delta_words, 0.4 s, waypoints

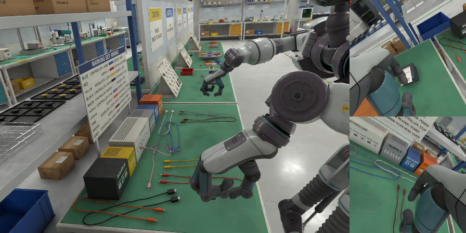R 197 485 1381, 1 100 1, -95 0 30, 10, tips 24 36 133, 26 80 136, 9 54 92. L 82 367 396, -1 100 0, 100 1 4, 10, tips 24 -37 133, 26 -80 135, 9 -54 93. Base. Camera 675, -2 40 92, 100 5 0

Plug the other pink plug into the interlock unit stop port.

R down 1 away 1 tipaway 0 open 1t500499500i500501500m500500500 L up 1 away 2 tipaway 0 close 1t500500500i500500500m500500500 B500533500
